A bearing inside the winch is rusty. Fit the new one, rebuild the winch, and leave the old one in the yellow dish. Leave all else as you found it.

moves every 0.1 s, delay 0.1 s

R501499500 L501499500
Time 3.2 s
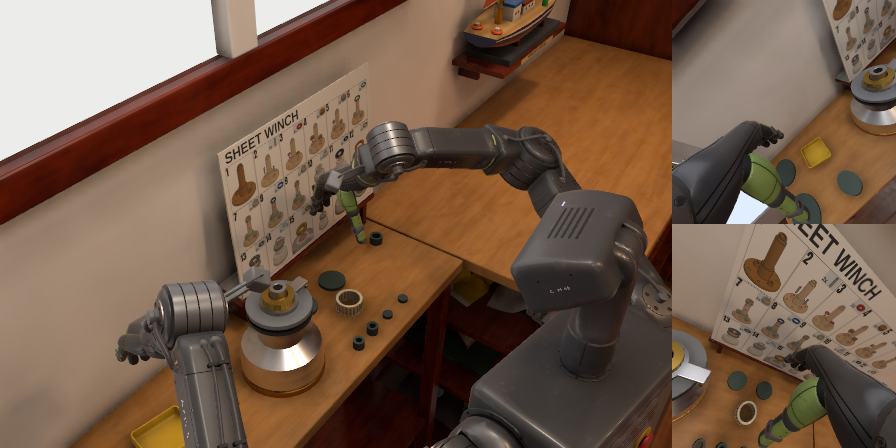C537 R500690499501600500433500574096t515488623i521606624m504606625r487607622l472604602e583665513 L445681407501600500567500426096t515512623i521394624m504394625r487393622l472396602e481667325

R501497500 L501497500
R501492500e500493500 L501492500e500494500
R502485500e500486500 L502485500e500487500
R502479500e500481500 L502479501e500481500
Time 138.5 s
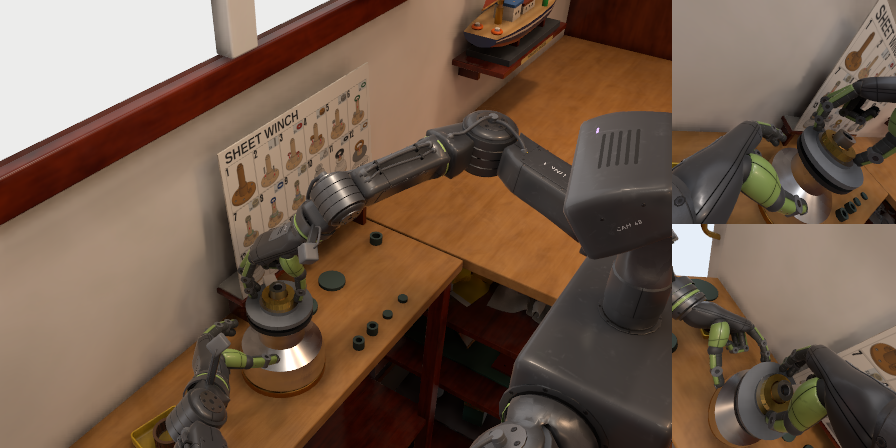C537 R474699465501600499405501532059t515509624i524583625m506584625r490540564l478540558e562651502 L464717454564542565572498431088t515504624i524402625m506401625r490460566l478461559e474691333

R502498500500539501500r500500502l501500501
R502498500500522501500t501501500
R502499500500507500500
Rl500499501
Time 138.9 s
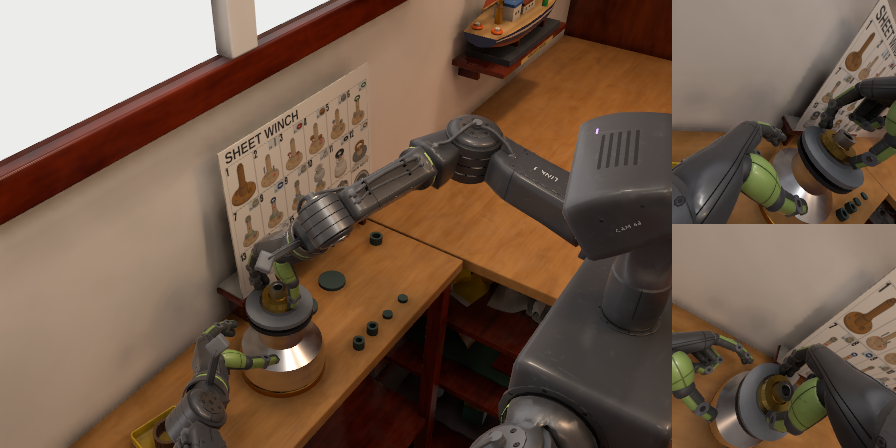C537 R474699465499600500429500570059t515510624i524583625m506584625r490540566l479540559e554649495 L464717454564542565572498431088t515504624i524402625m506401625r490460566l478461559e474691333

hold
R501499500t500505500i500495500m500495500
R501500500
Rt500501500i500495500m500495500
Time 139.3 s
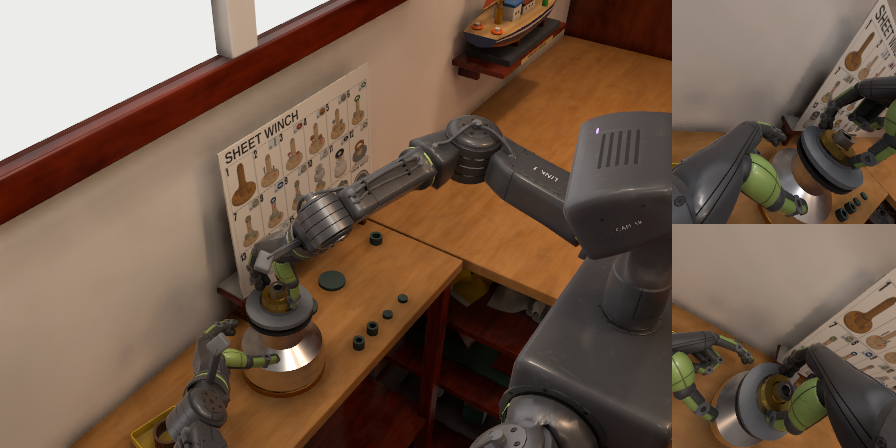C537 R474699465500600500429500570055t515511624i524581625m506581625r490540566l479539560e554649494 L464717454564542565572498431088t515504624i524402625m506401625r490460566l478461559e474691334

Rt500499500i500495500m500495500
Ri500495500m500495500
Ri500495500m500495500
Ri500498500m500498500
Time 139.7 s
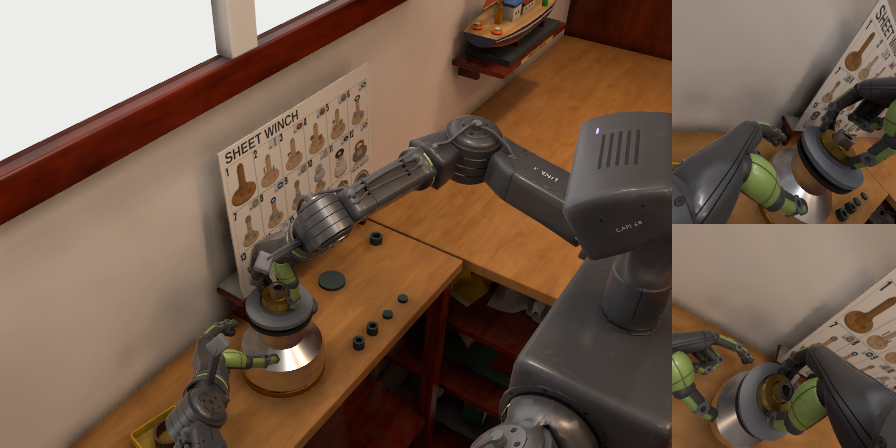C537 R474700465500600500429500570050t515510624i524575625m506576625r490540566l479539560e554650494 L464717454564542565572498431088t515504624i524402625m506401625r490460566l478461559e474691333

Rt501510499i500497499m500497499r500500499l500500499
R502499500500497500500t501522497i499492498m500492497r500500497l501500498
R502499500500489500500t502531494i498487497m499487496l501500497
R501499500500479500500r500500497
R500499501500468500500t501530494i499485497m500485496r500500497l501500497e517503517
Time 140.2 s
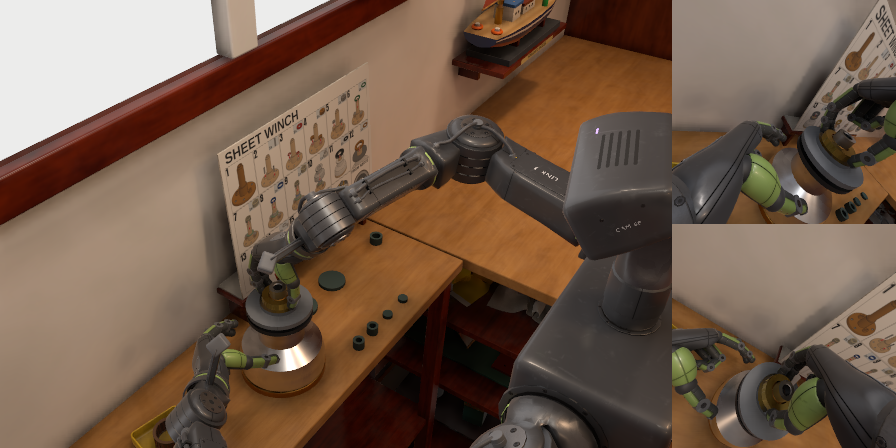C537 R474700465500600500424500565046t516513624i524574625m506574625r490540564l479539558e555650496 L464717454564542565572498431088t515504624i524402625m506401625r490460566l478461559e474691333

R501499501499461499500r500500497
R501499501499457499500m500486496r500500497l500500498
R501499500499455500500r500500497l500500498
R502499500499456500500
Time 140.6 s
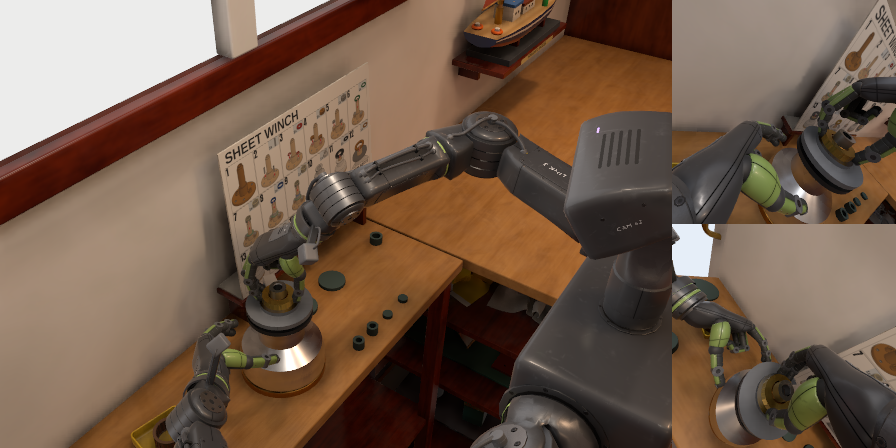C537 R474699464501600500401501515046t516513624i524573625m507574625r490540560l479539555e563653503 L464717454564542565572498431088t515504624i524402625m506401625r490460566l478461559e474691334

R502499500499458500500t500531493r500501498l500501498
R502499500499461500500
R502499500499466500500
R502499501500479500500r499501499l500501499
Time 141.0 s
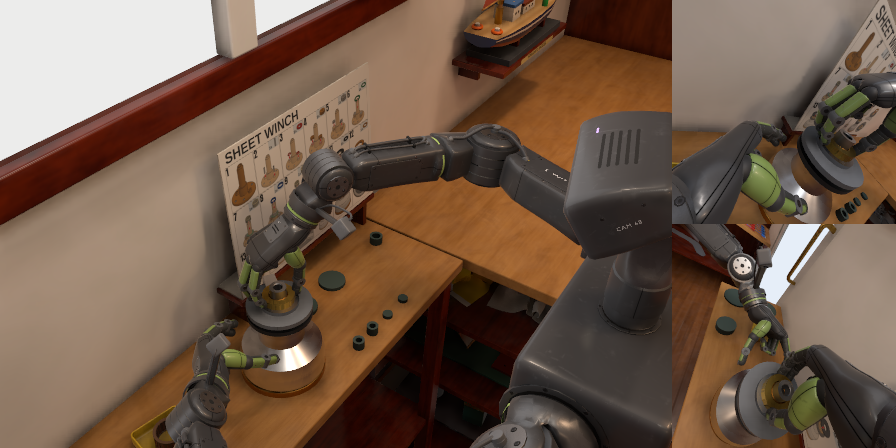C537 R474699464500600500411500454045t516513624i524573625m506574625r490540558l479540552e564660505 L464717454564542565572498431088t515504624i524402625m506401625r490460566l478461559e474691333

R502499501500492500500
hold
Rr500502499l500501499
R501499501500501499500
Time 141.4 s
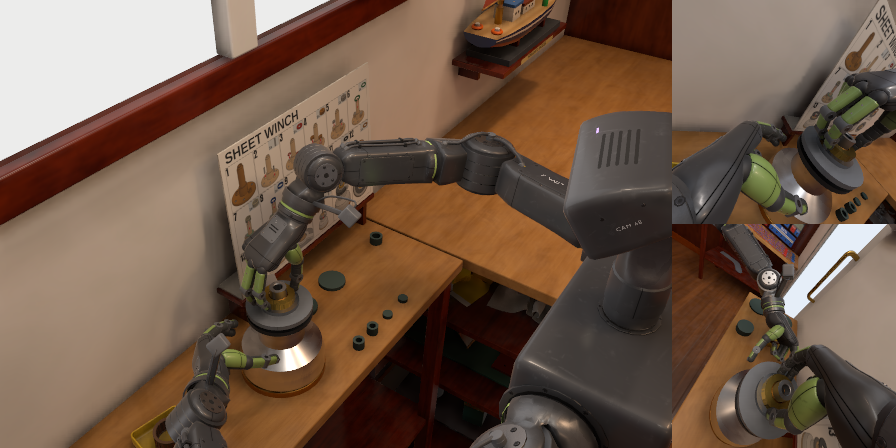C537 R474699464499600500422499438045t516513624i524573625m506574625r490541557l478541552e562662504 L464717454564542565572498431088t515504624i524402625m506401625r490460566l478461559e474691333

R501499501500506499500e501495500
R501500501500512500500
R501500502501514500500
R501499502501514500500
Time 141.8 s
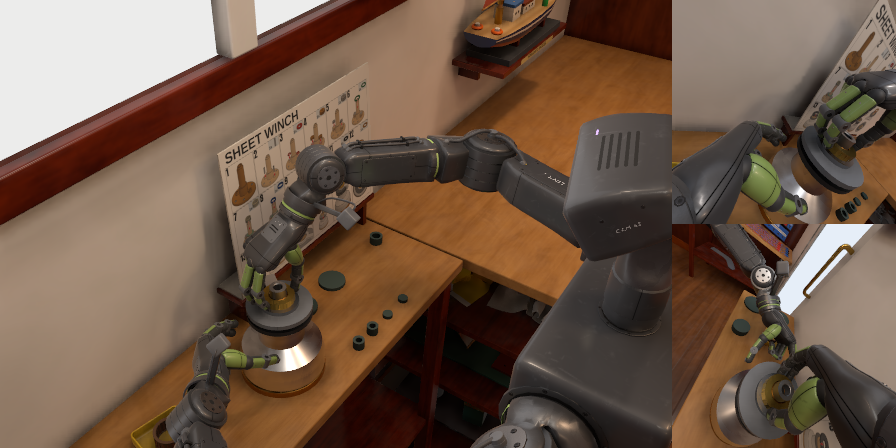C537 R474699464500600499417499445045t516513624i525573625m506574625r490543556l478542551e563661504 L464717454564542565572498431088t515504624i524402625m506401625r490460566l478461559e474692333

R501500502500514500500
R501500502500514500500
R501499502501515500500
R501499502501515500500t500530494e499491499
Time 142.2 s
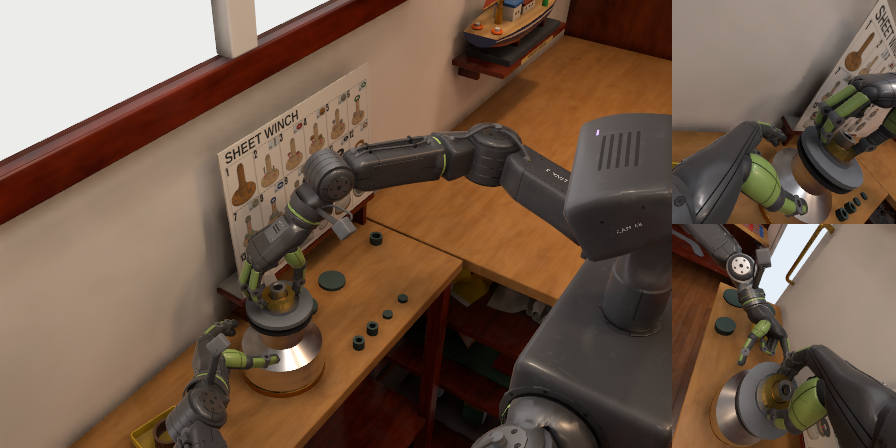C537 R474699464500600499407499463045t515513624i525573625m506574625r490543556l478542551e565658505 L464717454564542565572498431088t515504624i524402625m506401625r490460566l478461559e474692333

R501500502500514500500
R501499502500514500500
R501499502500514500500
R501499502501514500500
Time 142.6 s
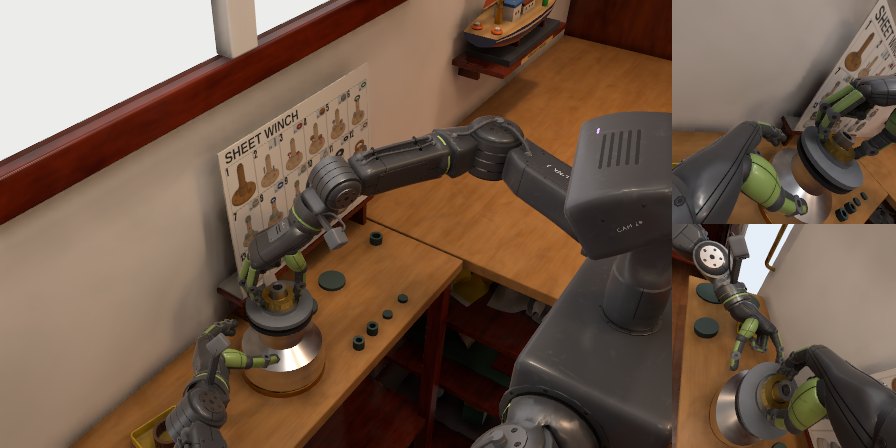C537 R474699464500600499401500483046t515513624i525573625m506574625r490543556l478542551e565655505 L464717454564542565572498431088t515504624i524402625m506401625r490460566l478461559e474691334

R501499502501515500500e496491496
R501499502500515500500
R501499502500514500500
R501499502500514500500
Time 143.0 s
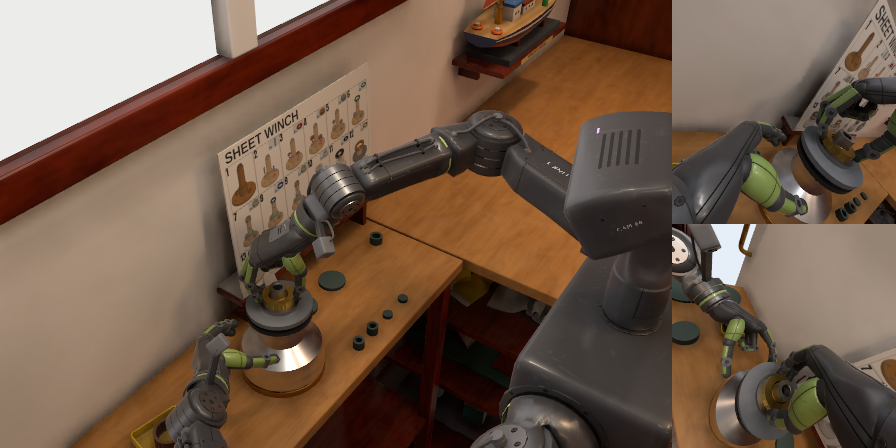C537 R474699464500600499400500504046t515513624i525573625m506574625r490543556l478542551e564652504 L464717454564542565572498431088t515504624i524402625m506401625r490460566l478461559e474691334

R501499502501515500500
R501499502501515500500
R501499502500514500500
R501499502500514500500
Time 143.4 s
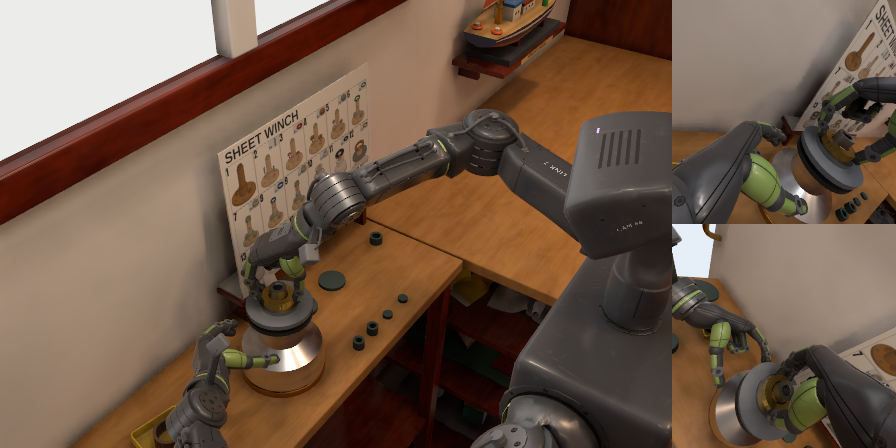C537 R474699464500600500403500525046t515513624i525573625m506574625r490543556l478542551e562651502 L464717454564542565572498431088t515504624i524402625m506401625r490460566l478461559e474691334

R501499502500514500500
R502499502501514501500e492495492
R502499501501515501500
R502499501500515500500
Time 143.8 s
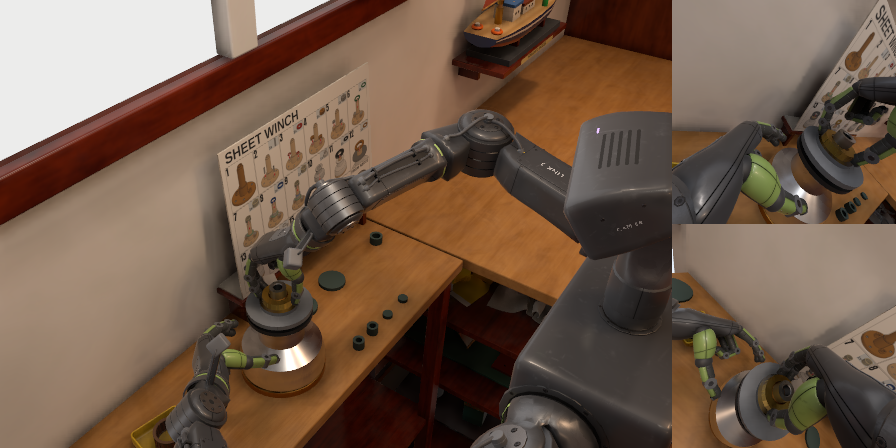C537 R474700464500600500410500544046t514513624i525573625m506574625r490543556l478542551e559649500 L464717454564542565572498431088t515504624i524402625m506401625r490460566l478461559e474691334

R502499501500514500500
R502499501500513500500
R502499501501513500500t503531493i497486497
R502499501501514500500
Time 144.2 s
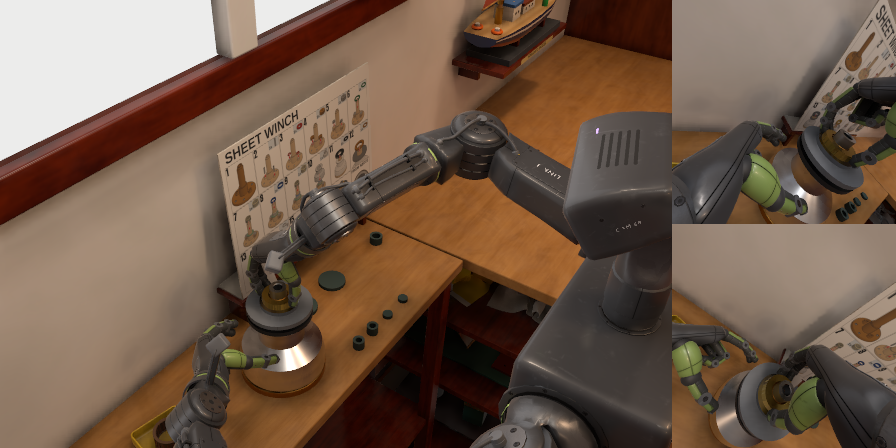C537 R474700465500600499422500562046t514513624i525573625m506574625r490543556l478542551e555649496 L464717454564542565572498431088t515504624i524402625m506401625r490460566l478461559e474691334

R502499501500514500500e491496489
R502499501500514501500
R502499500500514501500
R502499500500513500500
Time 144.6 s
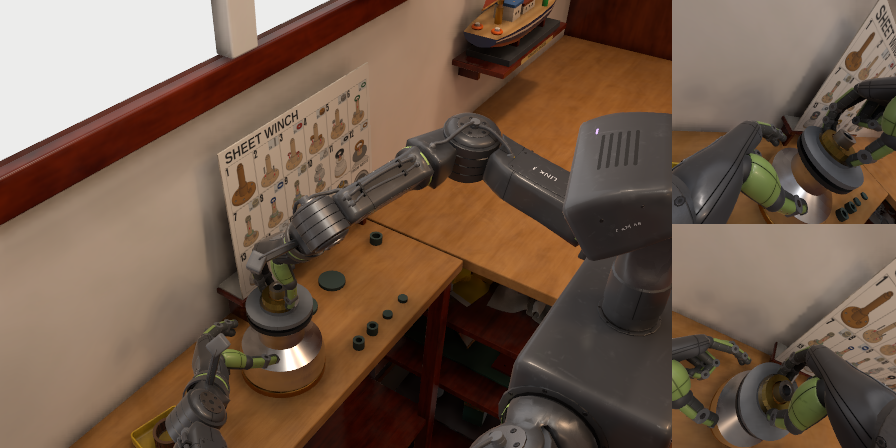C537 R474700465500600500437500578046t515513624i523573625m506574625r490543556l478542551e552647492 L464717454564542565572498431088t515504624i524402625m506401625r490460566l478461559e474691334

R502499500500513500500
R502499500501514500500
R502499500501514500500
R502499500500513500500
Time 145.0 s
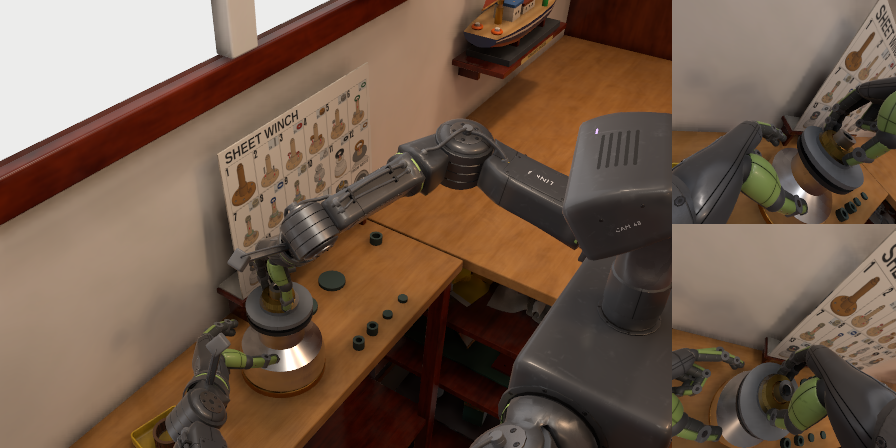C537 R474700465500600500455500589046t515513624i523573625m506574625r490543556l478542551e548648488 L464717454564542565572498431088t515504624i524402625m506401625r490460566l478461559e474691334

R502499500500513500500
R502499500500513500500
R503499499500513500500
R503499499500514500500e493500488
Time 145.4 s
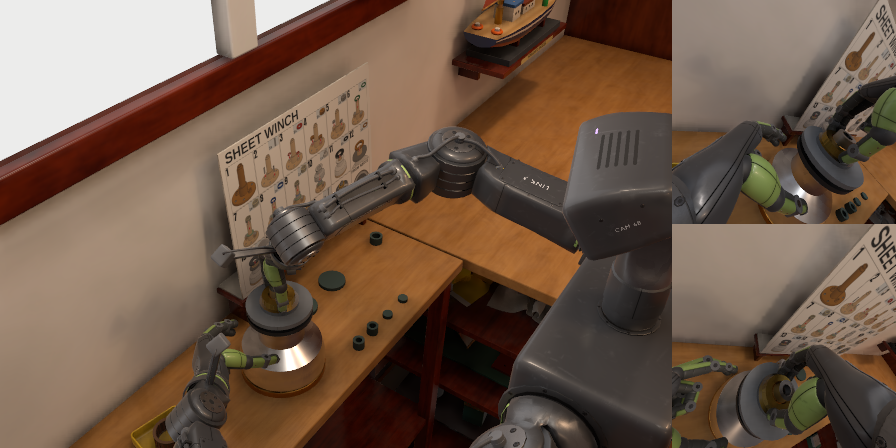C537 R474700465500600500474500597046t515513624i523573625m506574625r490543556l478542551e545649483 L464717454564542565572498431088t515504624i524402625m506401625r490460566l478461559e474691333

R502500499500514500500
R502500499501512501500
R503499499500507500500
hold
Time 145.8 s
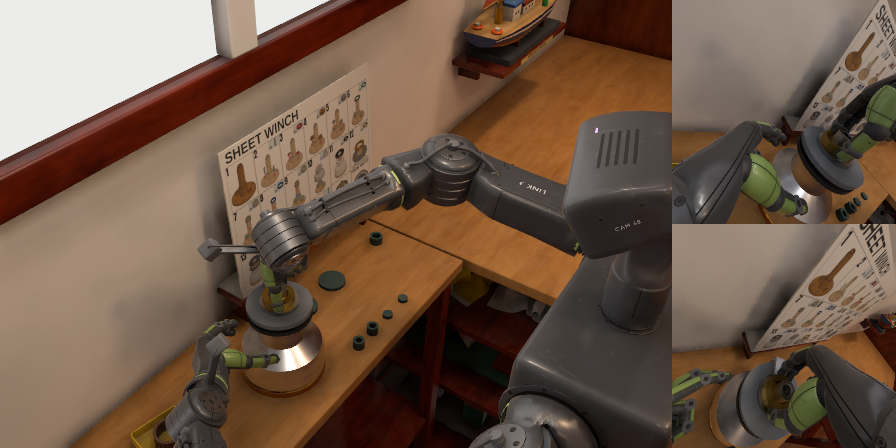C537 R474700465500600500494500600045t515514624i523574625m506574625r490543556l478542551e542649479 L464717454564542565572498431088t515504624i524402625m506401625r490460566l478461559e474691333

R502500499500500500500
Rt500529493m500485495
Rt500522496i499488497m500488496
R502500499500499500500t500508499i500496499m500496499
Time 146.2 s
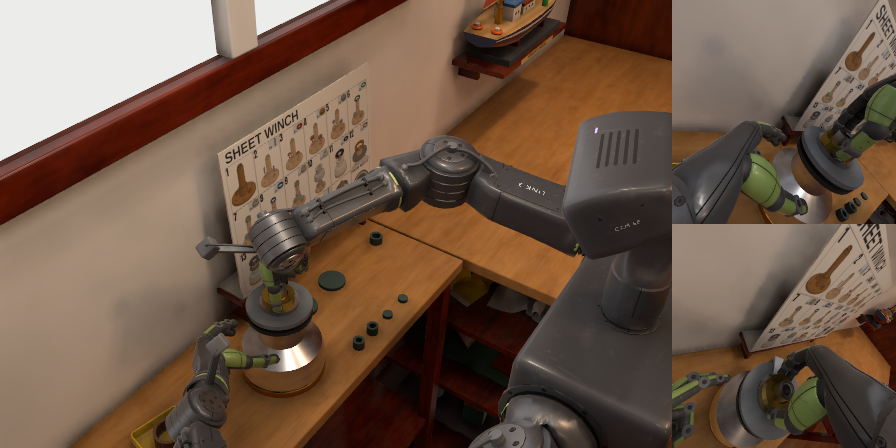C537 R474700465500600500497500600046t515514624i523574626m506575625r490543556l478542551e542649478 L464717454564542565572498431088t515504624i524402625m506401625r490460566l478461559e474691333

R502499499500498500500t500499500i500501500m500501500
Rt500497500i499503500m500503500
R501499500500494500500t500495500i499504500m500504500
R500499501500477500500t499494500i500508500m500508500r500498504l500499504
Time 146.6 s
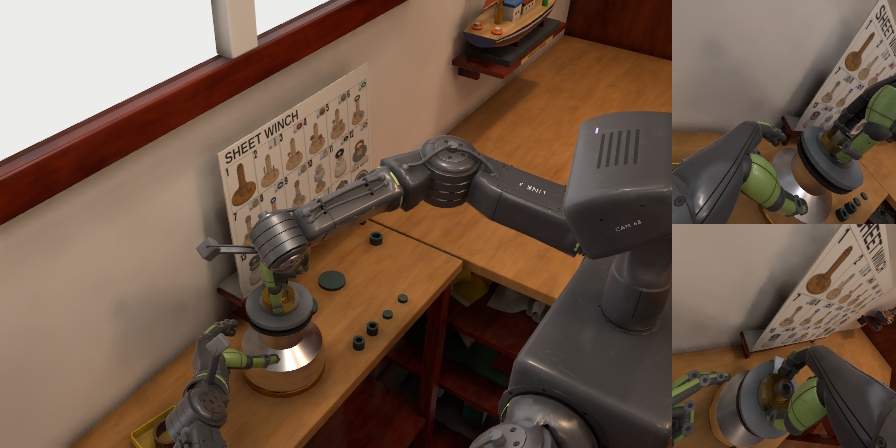C537 R474700465500600500494500600051t516512624i523578626m506578626r490543556l478542551e542649478 L464717454564542565572498431088t515504624i524402625m506401625r490460566l478461559e474691333

R500498501499460500500t500498500m500506500r500499504l500499503e520493530
R501498502499452500500t500501500i500503500m500503500r500498507l501498506
R501498501500450500500l500500503
R500499500499450500500i500499500r500499505l500500503e528504532
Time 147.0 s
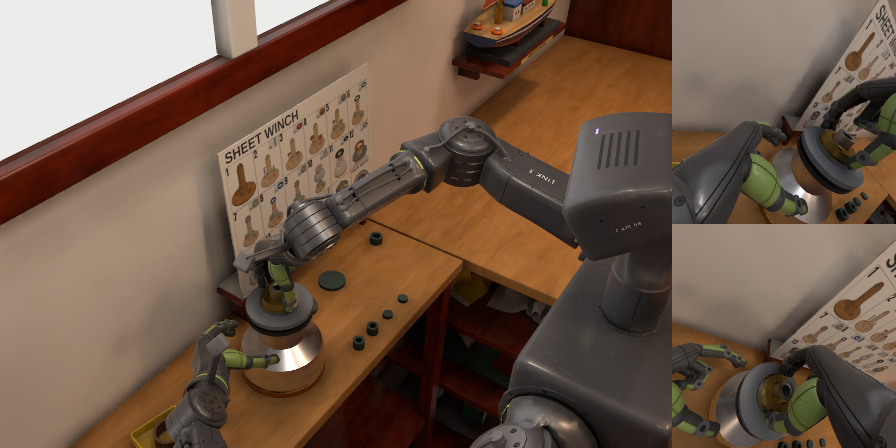C537 R474700465500600500438500579060t515509624i523584626m506584626r490541562l478540556e550647490 L464717454564542565572498431088t515504624i524402625m506401625r490460566l478461559e474691334

R500499500499450499500t500501500r500500502l500500502
R501499500499451499500r500500502
R501499499499452500500e519511518
R501499500499454500500l501500501
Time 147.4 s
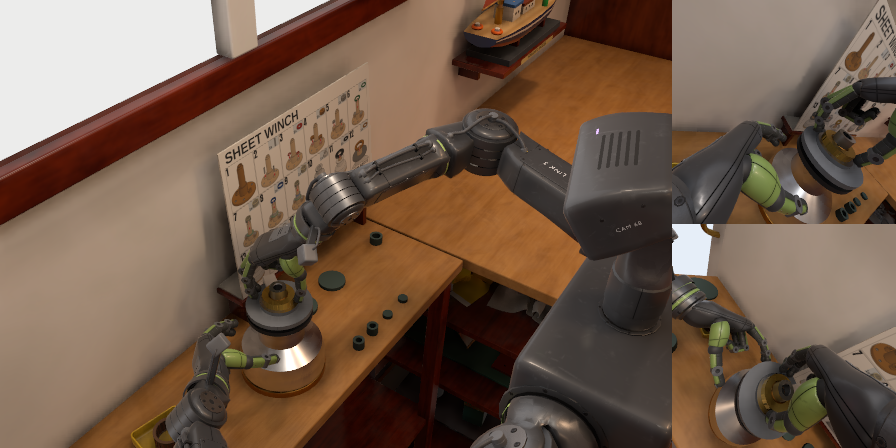C537 R474700464501600500401501515059t515510624i523583626m506584626r490540565l478540558e562651502 L464717454564542565572498431088t515504624i524402625m506401625r490460566l478461559e474691333

R501498500499457500500
R501499500499467500500e499514501
R501499500499481500500l500499501
hold
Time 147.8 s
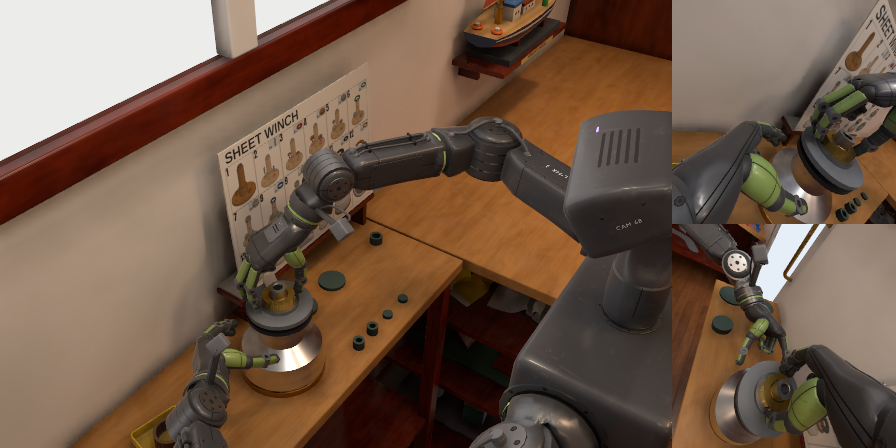C537 R474699464500600500408500461059t515510624i524583626m506584626r490540566l479540559e565656505 L464717454564542565572498431088t515504624i524402625m506401625r490460566l478461559e474691333

R502499499500498500500
hold
hold
hold
R502500501500501500500t500506500i500495500m500495500
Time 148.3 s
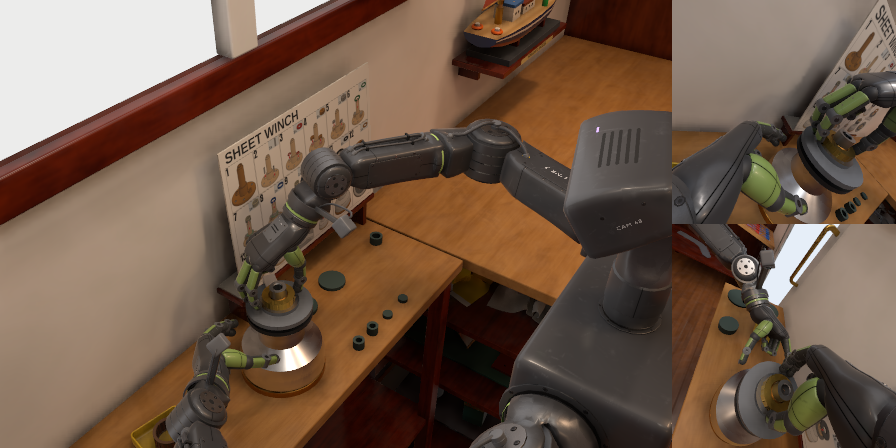C537 R474699464500600500410500457059t515510624i524583626m506584626r490540566l479539560e564657505 L464717454564542565572498431088t515504624i524402625m506401625r490460566l478461559e474691333

hold
R501499501500501500500t500501500i500495500m500494500
R501499500500501501500i500495500m500494500
R501499500500501501500i500495500m500494500
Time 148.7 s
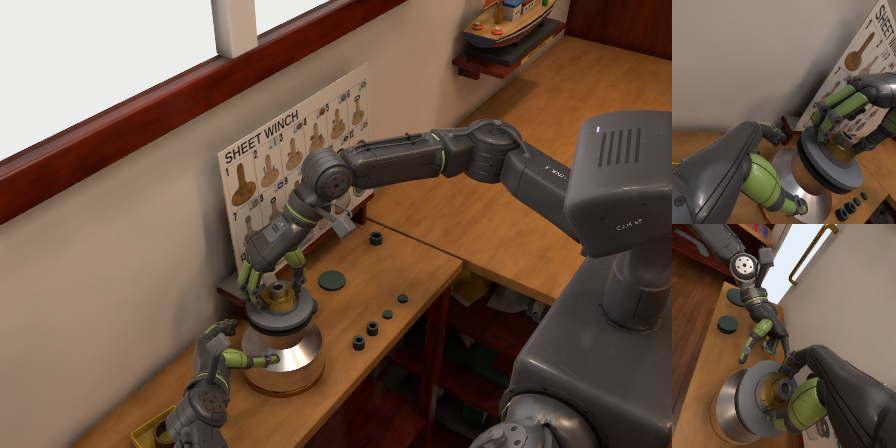C537 R474699464501600500409500458051t516512624i523578626m506578626r490540566l479539560e564657505 L464717454564542565572498431088t515504624i524402625m506401625r490460566l478461559e474691333

R501499500500502500500i500495500m500498500
Rt500507500i500497500m500497499
R502499500500501500500t501519498i499493498m500492497r500500497l501501498
Rt502529495i499488497m500487496
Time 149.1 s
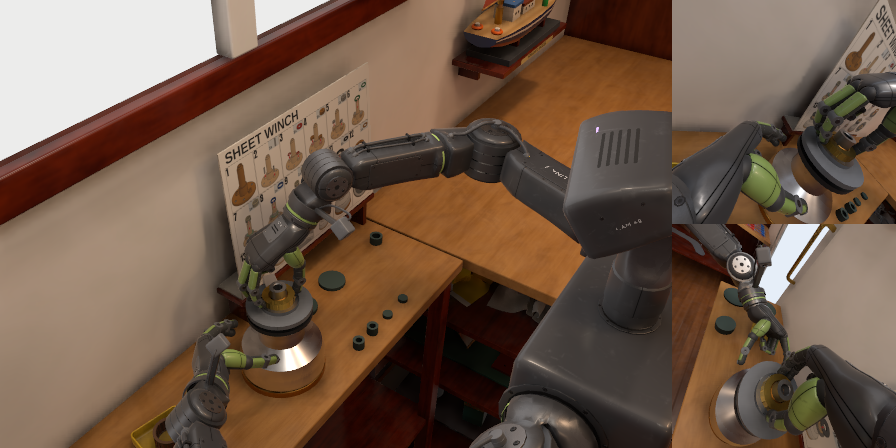C537 R474699464500600500408500460049t515512624i524575626m506576626r490540566l479539560e565656505 L464717454564542565572498431088t515504624i524402625m506401625r490460566l478461559e474691333

Rt502530494i499487497m500485495r500500497l501500497
Rt503531493i499485497m500483494r500500497l500500497
Rr500500497
Rr500500497l500500498
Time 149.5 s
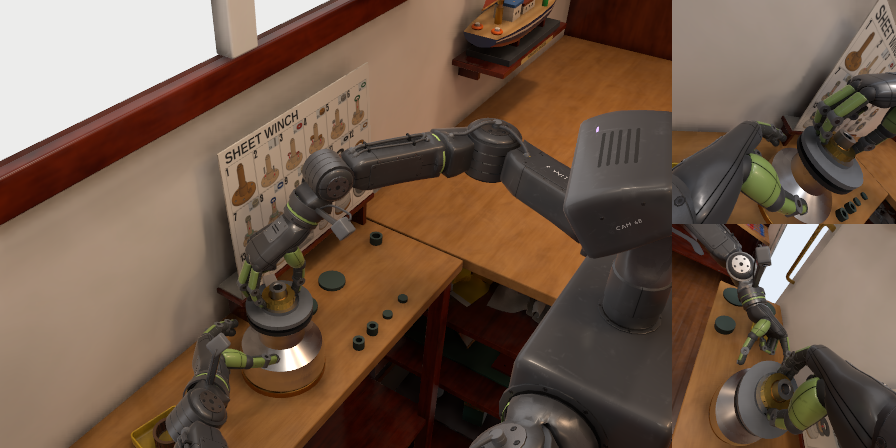C537 R474699464500600500408500461047t515513624i524574625m507576626r490540562l479539556e565656505 L464717454564542565572498431088t515504624i524402625m506401625r490460566l478461559e474691333

R502499500500504500500r500500497l501501498
R502499500500508500500
R501499500500509500500r500501497l500501498
R501499501500509500500e500493499
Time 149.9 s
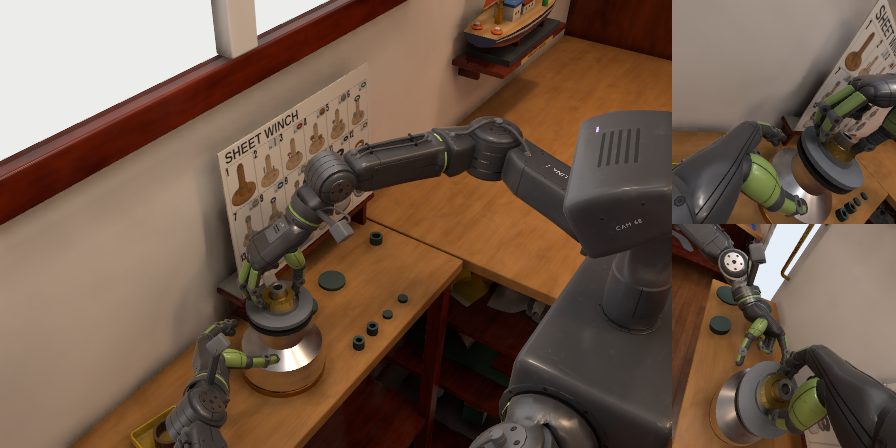C537 R474699464500600500405500467046t513514624i525574625m507577626r490540559l479540554e565656505 L464717454564542565572498431088t515504624i524402625m506401625r490460566l478461559e474691333

R501499500500499500500t507530493i497486497l500500498
hold
Rr499501499l500501499
hold
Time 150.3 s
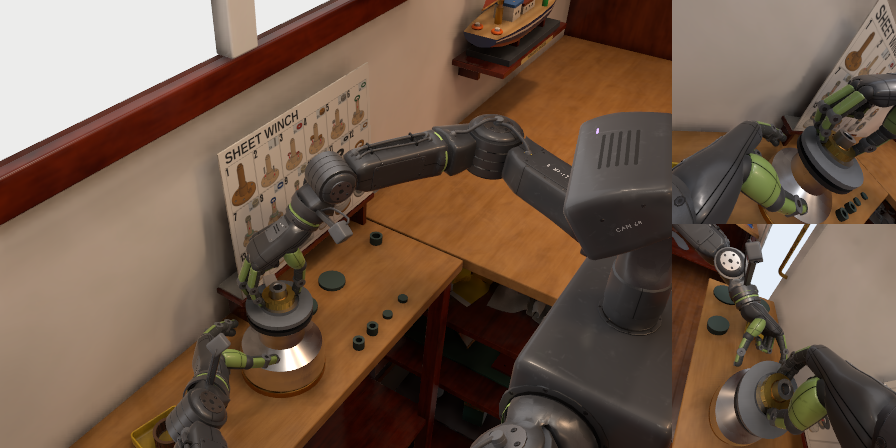C537 R474699464500600500405500468047t515513624i524574625m507576626r490541557l479541551e565655505 L464717454564542565572498431088t515504624i524402625m506401625r490460566l478461559e474691333

hold
R502498500500503500500m499483495r500502499
R502497500500505500500
R502497500501506500500
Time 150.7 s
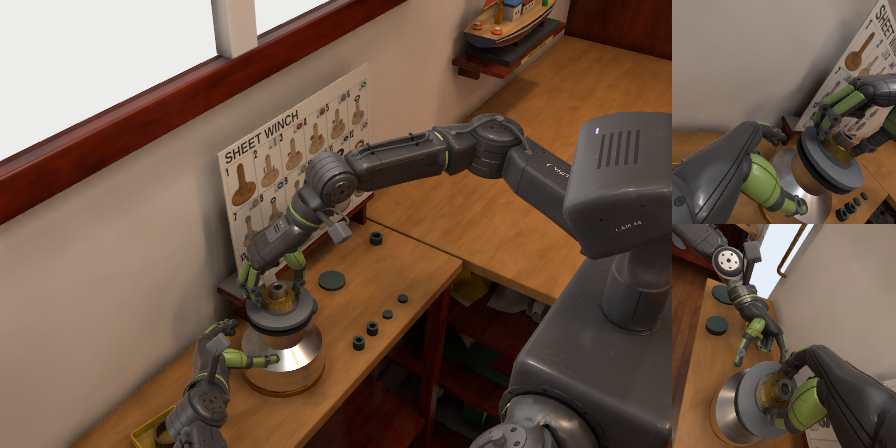C537 R474699464500600499404500471047t515514624i523574625m507576626r490543556l478542551e565654505 L464717454564542565572498431088t515504624i524402625m506401625r490460566l478461559e474691333

R502497500501506500500
R501497500500505500500
R501497500500505500500
hold
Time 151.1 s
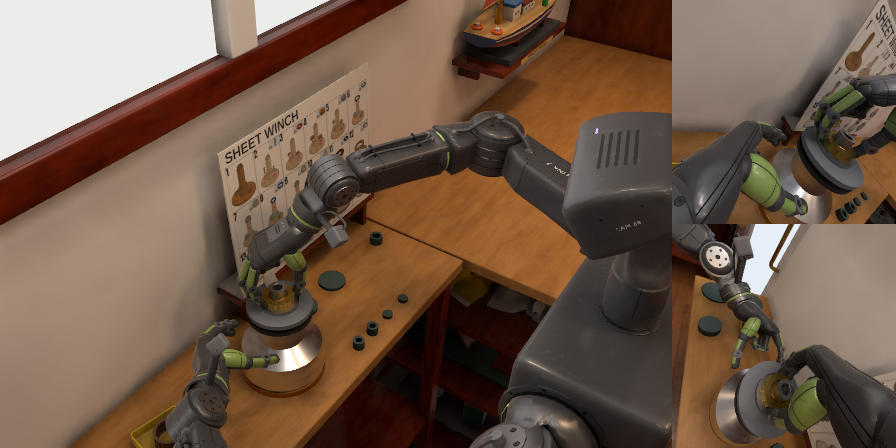C537 R474699464500600500402500478047t515514624i523574625m507576626r490543556l478542551e565653505 L464717454564542565572498431088t515504624i524402625m506401625r490460566l478461559e474691333

hold
hold
R502497499500504501500
R501497500500509501500
